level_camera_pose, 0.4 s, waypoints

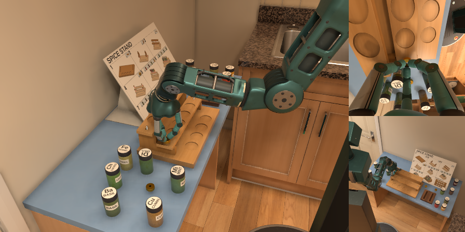R -43 586 734, 1 100 0, 57 -1 -82, 8, tips 0 -12 152, 10 6 152, -11 6 152. Base. Camera 680, -2 57 82, 100 3 0
R489647434501600500557499418008t500500500i500500500m500500500 B500500500

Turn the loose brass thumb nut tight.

R489649434500600500577500436008
